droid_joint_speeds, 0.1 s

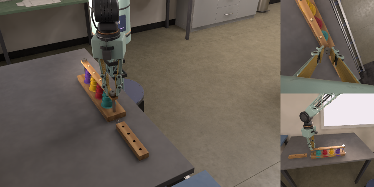R joints 23 62 66 0 53 -169, 947 -382 945, 0 0 -100, 55 84 0, 29. Torso joints 234. Base. Camera 1868 -725 1574, -74 38 -56, 47 89 -1

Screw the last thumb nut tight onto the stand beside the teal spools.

[0.00, 0.00, 0.00, 0.00, 0.00, 0.56, 1.00, 0.000, 0.000, 0.000, 0.00]
